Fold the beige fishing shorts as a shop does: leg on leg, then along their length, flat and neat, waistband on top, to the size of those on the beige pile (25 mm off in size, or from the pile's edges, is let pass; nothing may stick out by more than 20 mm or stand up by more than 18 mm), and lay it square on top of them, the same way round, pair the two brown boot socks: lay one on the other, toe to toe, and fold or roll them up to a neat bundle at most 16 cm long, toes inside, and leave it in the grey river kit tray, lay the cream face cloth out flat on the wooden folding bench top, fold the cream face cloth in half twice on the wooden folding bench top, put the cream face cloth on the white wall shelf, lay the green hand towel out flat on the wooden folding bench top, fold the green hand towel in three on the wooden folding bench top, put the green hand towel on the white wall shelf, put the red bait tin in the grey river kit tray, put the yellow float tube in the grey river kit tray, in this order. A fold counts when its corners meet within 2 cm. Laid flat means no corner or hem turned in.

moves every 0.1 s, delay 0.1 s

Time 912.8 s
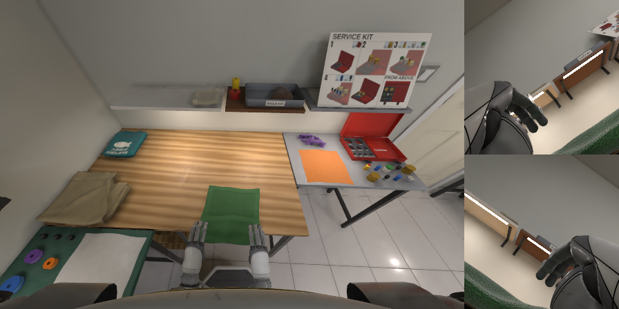C548 R521677297498543590499410543061t512512634i525589636m507588635r489590632e594637213 L470677300509543590496590457061t512490634i525412635m506412635r489412631e395634219 E500548

R500502498t501504500i500495500m500495500r500495500 L500502498t501496500i500505500m500505500r500505500
R500502498499500500500t501504500i500495500m500495500r500495500 L500502498i500505500m500505500r500505500
R500502498t501504500i500495500m500495500r500495500 L500502499499500501500t501496500i500505500m500505500r500505500
R501502498t501504500i500494500m500495500r500495500 L500502498t501496500i500505500m500505500r500505500
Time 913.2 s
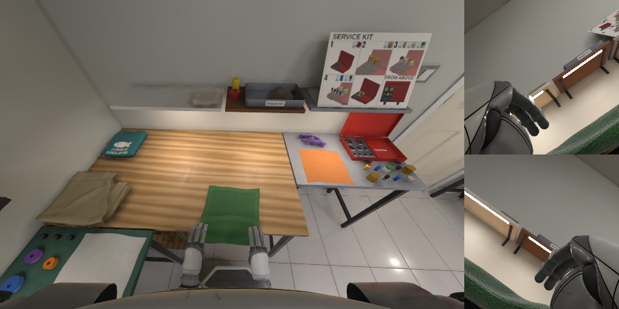C548 R521678296498544590499410544050t513516634i525583636m506582635r489583632e593637212 L470678299509543590496590457051t513486634i525418635m506418635r489418631e395634219 E500548

R500502498t501504500i500494500m500495500r500494500 L500502498499500500500t501495500i500505500m500505500r500505500
R500502498499500500500t501504500i500494500m500495500r500494500 L500503498t501495500i500505500m500505500r500505500
R500502498t501504500i500494500m500495500r500494500 L500503499t501495500i500505500m500505500r500505500
R501502498t501504500i500494500m500495500r500494500 L500502498t501495500i500505500m500505500r500505500
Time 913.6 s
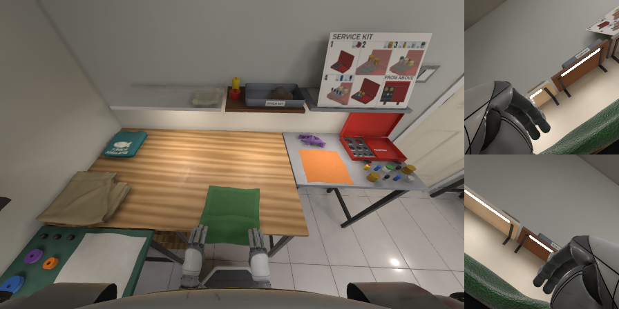C548 R521679295498545590499410545039t514521634i525576636m506576635r489576632e593637212 L470679299509544589496590456039t514480634i525425635m506425635r489424631e395634218 E500548

R500502498t501504500i500494500m500495500r500494500 L500502498499500500500t501495500i500505500m500505500r500505500
R500502499499500500500t501504500i500494500m500495500r500494500 L500502498t501495500i500505500m500505500r500505500
R500502499t501504500i500494500m500495500r500494500 L500502499t501495500i500505500m500505500r500505500
R500502498t501504500i500494500m500495500r500494500 L500502498t501495500i500506500m500505500r500505500
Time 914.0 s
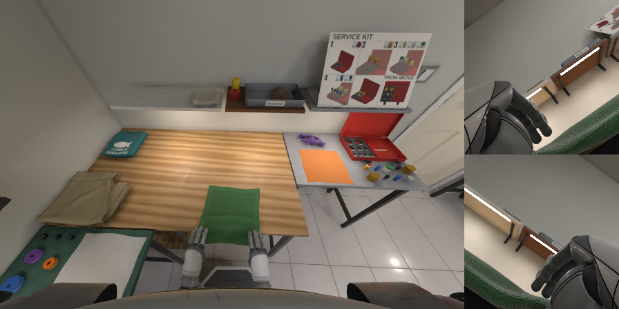C548 R521680295498545589499411545027t515526634i525568636m506569635r489568632e593638212 L470680298509545589496589455027t515474634i525431636m506431635r489430631e396634218 E500548

R500502498t501504500i500494500m500495500r500494500 L501502498499500500500t501495500i500506500m500505500r500505500
R501502498499500500500t501504500i500494500m500495500r500494500 L500502498t501495500i500506500m500505500r500505500
R501502498t501505500i500493499m500495499r500494499e499499496 L500502499t501495500i500506500m500505500r500505500
R500503498t501505500i500493499m500494499r500494499e498499496 L500502498t501495500i500506500m500506500r500505500
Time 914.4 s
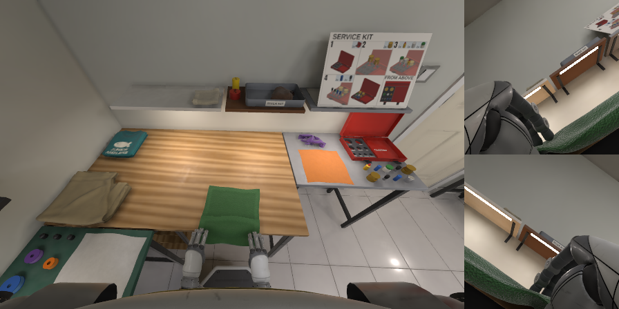C548 R521681294498546589499411546017t515530634i525561636m506564636r489561632e593638211 L470681297509546588496589454015t515468634i525438636m506437636r489437631e396634218 E500548

R500503498t501505500i500493499r500494500 L500503498499500501500t501495500i499507499m500506499r500505500
R500502499499500500500t501506500i500494500m500495500r500495500 L500504498t501495500i499508499m500507499r500505500
R500502499t501507500i499494499m500495500r500495500 L500504499499500500500t501495500i499508498m500502499r500506500
Rt501507500i499495499m500495500 Lt501494500r500506500
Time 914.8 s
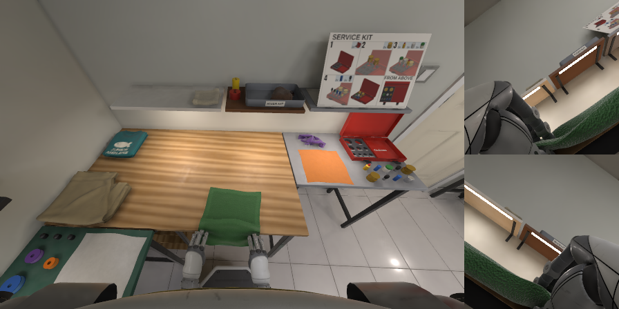C548 R521682293498547588499412547008t516533635i526555636m507559635r489555632e592638211 L470682297508546588495589454005t516464635i525443636m506441636r489442632e396634218 E500548

Rt501504499m500494499 Lt501496500i499504499m500501500r500505500
Rm500493499 Lt502479493i497511496m500506498
Rt502515496i498494498m500496498 Lt505463484i494520491m500511496
Rt504532489i496486494m499493496 Lt507453474i492527486m499514493
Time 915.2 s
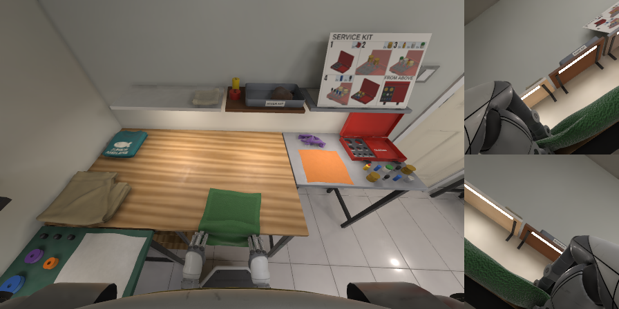C548 R521682293498547588499412547007t515532635i525553635m507555636r489552632e592637210 L470682296508546588496589454003t516464635i525446636m506443635r489447632e396634218 E500548

Rt506547479i494478489m499489493 Lt507453475
Rt507549475i493475487m498486492 Lt507453474m499513493
Rt507548475 Lt507453475
Rt507548474i493474486m499485491 Lt507453475
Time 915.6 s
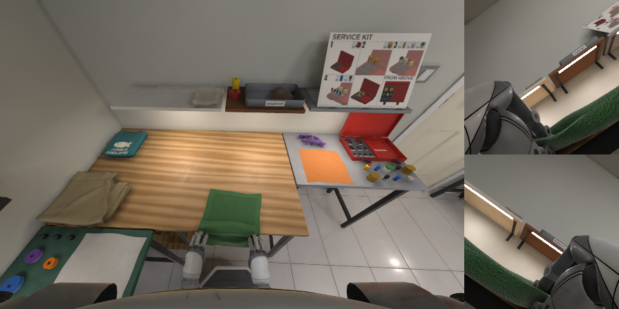C548 R521682293498547588499412547003t516536635i525554636m503556636r489552632e592637210 L470682296509547588496588454001t516463635i526446636m504445635r489448632e396634218 E500548

Rt507548474m504486492 Lt507453475
Rt507548474 Lt507453475
Rt507548475i492474486 Lt507453475
Rt507548475 Lt507453475
Rt507548475 Lt507453475
R501498499499500500500t507548474m496485492 L499498500499500500500t507453475
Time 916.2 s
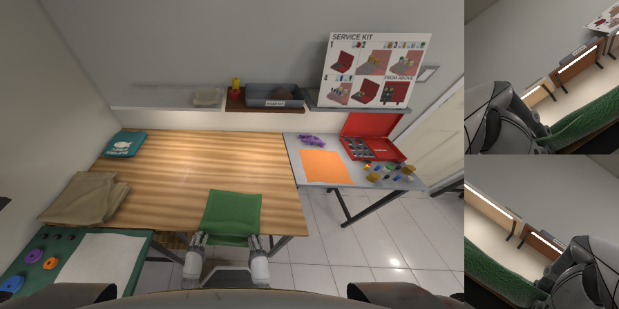C548 R521682293498547588499412547002t516537635i526553635m509556635r489552632e592638210 L470682296509547588496588454001t516463635i526446636m503445635r489448632e396634218 E500548

R501495498498500500500t507548474 L499495499497500500500t507453475
R500493498496500499500t507548474 L500493499496500501500t507453475
R500491498495500499500t507548474 L500491498495500501500t507453475
R500490498495500500500t507548474 L500490498495500500500t507453475
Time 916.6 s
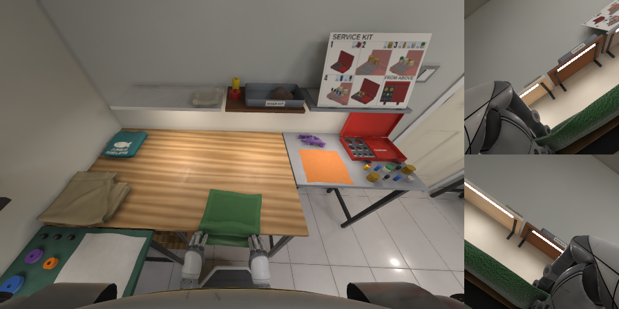C548 R521681293498550587499413550002t516537635i526553635m509556635r489552632e593637209 L469681296508550586495587450001t516463635i526446636m503445635r489448632e395633216 E500548

R501490498495499500500t507548474 L500490498495500500500t507453475
R501490499494500500500t507548474 L500490499494500501500t507453475
R501490500493500500500t507548474 L501490501493500501500t507453475
R501491501493500500500t507548474 L500490502493500501500t507453475
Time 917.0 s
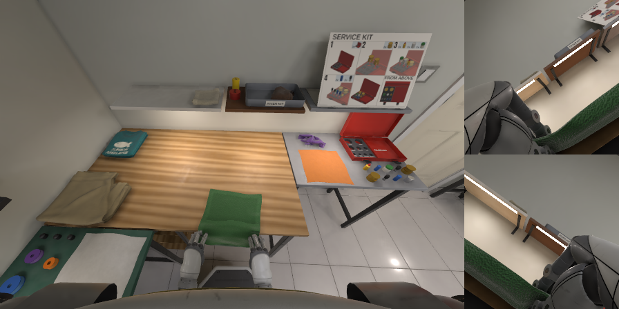C548 R521677292498557582499418557002t516537635i526553635m509556635r489552632e595634205 L470677295508557582495582443001t516463635i526446636m503445635r489448632e392630213 E500548

R501491502493500499500t507548474 L500490502493500501500t507453475
R501491503492500499500t507548474 L501491503493500501500t507453475
R501491504492500500500t507548474 L501491505492500500500t507453475
R501491505492500500500t507548474 L501491506492500500500t507453475
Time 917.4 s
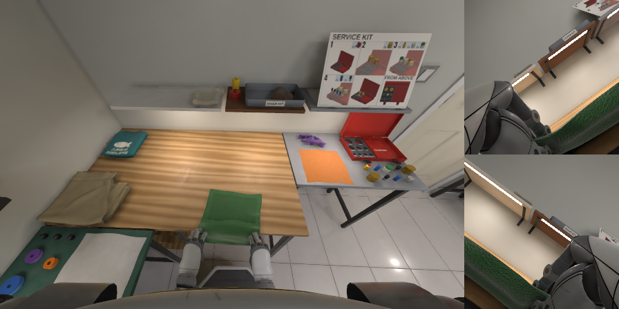C548 R521674292499566575499425566002t516536635i526553635m509556635r489552632e596632201 L470674296507566575493575434000t516463635i526447636m503445634r489448632e390629210 E500548

R501491506492500500500t507549474 L501491506492501501500t507453475
R501492505494500500500t507549474m497485493 L501493505494501501500t507453474
R501494503496500500500t507549474 L501494504496500500500t507453474
R501497502t507549474 L500497502498500500500t507453474
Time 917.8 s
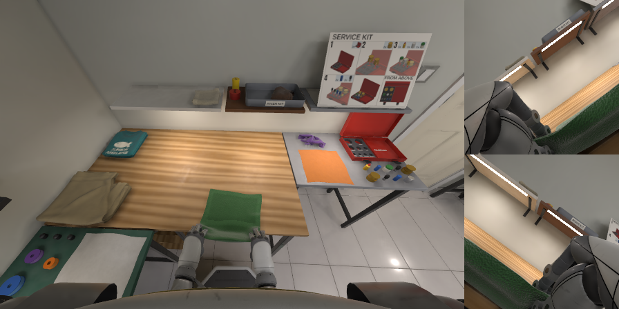C548 R522671294498574567499433574002t516536635i526553635m507556635r489552632e595632198 L470671298507574567492567426000t516463635i526447635m503446634r489448632e390628208 E500548

Rt507549474 L500499500t507453474
Rt507549474 Lt507453475
Rt507549474 Lt507453475
R501500500499500500500t507549474 L500499501t507453474
R501498501497500500500t507549474 L500498502498500500500t507453474
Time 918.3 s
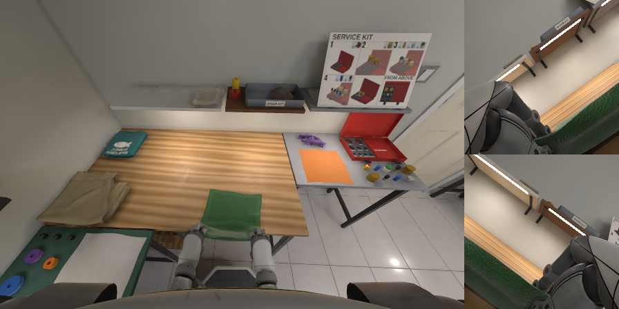C548 R522670295499575566499434575002t516536635i526553635m503555636r489551631e595631197 L470670299507575565492566425000t516463635i526447636m503446634r489448632e390628208 E500548

R501496503496500500500t507549474 L501496504495500501500t507453474
R501493505493500500500t507549474 L501494506493500501500t507453474
R501492507491500500500t507549474 L501492508491500501500t507453475
R502491508490501500500t507549474 L501491508490500501500t507453474
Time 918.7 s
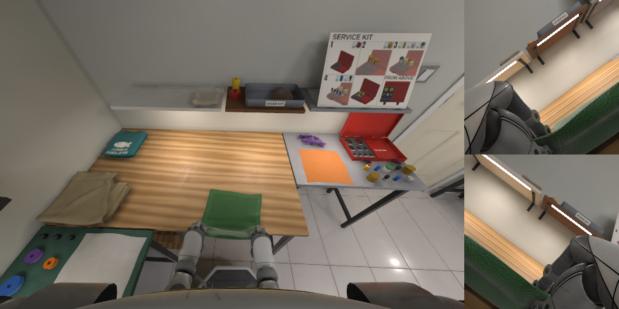C548 R522669296499579561499439579002t516536635i526553635m503555635r489551631e594631195 L471669300507579561492561421000t516463635i526447635m503446634r489448632e391628207 E500548

R502492509490501500500t507549474 L501491509490500501500t507453474
R502492508490500500500t507549474 L501492509490500501500t507453474m502512494
R502493508490500500500t507549474 L501493509490501501500t507453474
R502493509489501500500t507549474 L501493509490501501500t507453474
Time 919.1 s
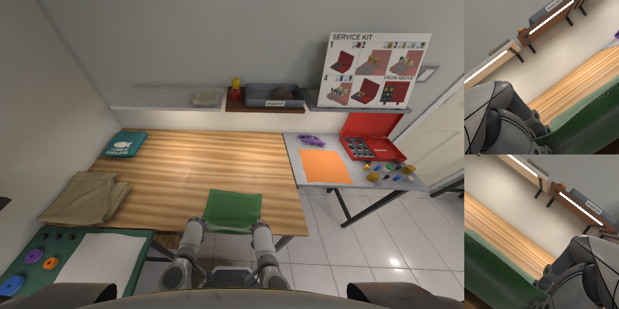C548 R523666299498588548499452588002t516536635i526552635m503554635r489551631e589633194 L471666303506588548491548413000t516463635i526447635m503446634r489448632e394630208 E500548

R502494509489501499500t507549474 L501494510490500501500t507453474
R502494509490500499500t507549474 L502495510490500502500t507453474
R502495509490500500500t507549474 L502495510489500502500t507453474
R502495510490501500500t507549474 L502495510489500501500t507453474
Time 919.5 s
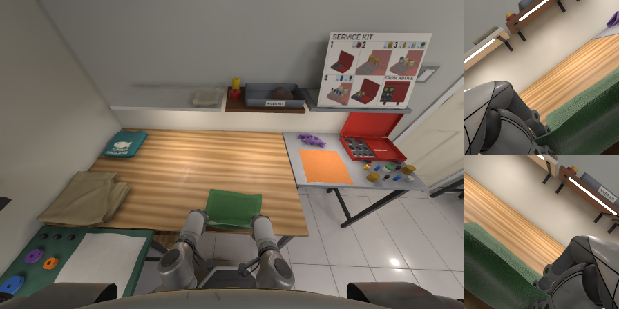C548 R523664303499595533499467595001t516536635i526552635m503554635r489551631e584637200 L472664307505594532489533406000t516463635i526447635m503446634r489449631e396634218 E500548

R502496510489501500500t507549474 L501495510490500501500t507453474
R503496510489500500500t507549474 L501496510490500502500t507453474
R502495509489500500500t507550474 L502496511489500502500t507453474
R503496509490500499500t507550473 L502496511489501501500t507453474
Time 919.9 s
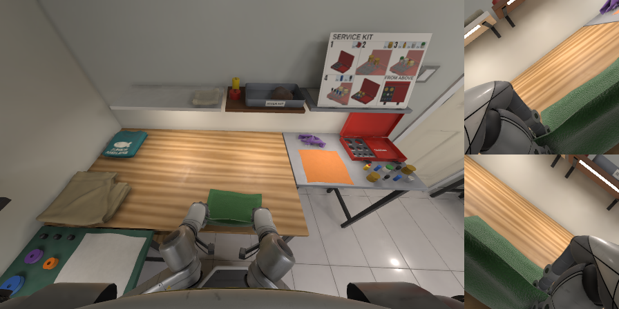C548 R524663306498598519500481598001t516536635i526552635m503554635r489551631e581640207 L472663311504598520489520403000t516463635i526447635m503446634r489449631e398636225 E500548

R503496510490500499500t507550473 L501496511490501501500t507453474
R502497510489500500500t507550473 L501496511490500501500t507453474
R502497510489501500500t507550473 L501497511490500502500t507452474e508503532
R503498510490501500500t507550474e492506530 L502498512490500502500t507452474e507502532
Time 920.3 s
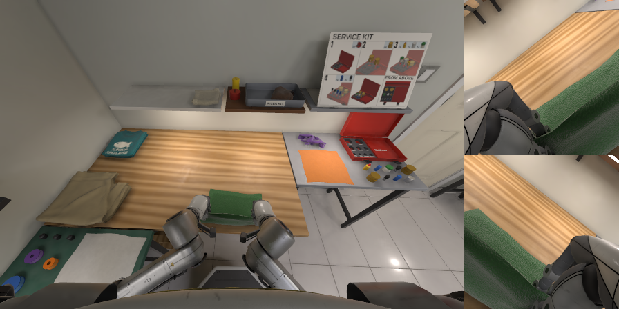C548 R525662309498600504500496600001t516535635i526552635m503553635r489551631e576643217 L473662315503600504488504401000t516463635i526447635m503446634r489449631e402638237 E500548

R503498511490500500500t507550474e500504534 L502498512490500501500t507452474
R503499511491500500500t507550474e504502534 L502498512491500501500t507452474
R503500510492500499500t507550474e504500530 L501499511492500501500t507452474
R504500510493501499500t507550473e500500525 L501500511493500501500t507452474
